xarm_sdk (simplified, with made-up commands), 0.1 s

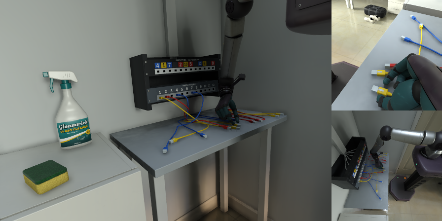R 427 -80 803, -51 -5 -86, -6 100 -1, 11, tips 15 28 124, 15 65 126, 7 43 74, -10 40 66, -21 39 59. Base. Camera -43 588 1031, 82 -53 -20, -56 -83 -8
arm.set_servo_cartesian([427.2, -79.6, 802.6, -179.1, -31.0, -176.8])
arm.set_gripper_position(96)
arm.move_thumb(14.8, 28.1, 124.3)
arm.move_index(15.3, 64.9, 125.7)
arm.move_middle(6.6, 43.1, 73.7)
arm.move_ring(-10.0, 40.3, 65.8)
arm.move_little(-21.1, 38.9, 59.3)
base.move(0.0, 0.0, 0.0)

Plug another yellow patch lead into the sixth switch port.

arm.set_servo_cartesian([425.2, -80.0, 792.0, -179.4, -30.8, -176.2])
arm.set_gripper_position(99)
arm.move_thumb(14.9, 28.1, 124.3)
arm.move_index(15.2, 65.8, 125.7)
arm.move_middle(6.6, 43.3, 73.2)
arm.move_ring(-10.1, 40.3, 65.8)
arm.move_little(-21.6, 38.7, 59.5)
